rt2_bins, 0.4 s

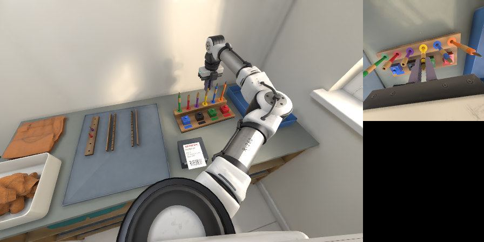R 846 -194 988, 1 -1 -100, 27 -96 1, 11. Base. Camera 246 -6 1463, 62 -5 -78, -7 -100 0

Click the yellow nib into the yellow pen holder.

0 128 128 122 128 128 128 255 128 128 128
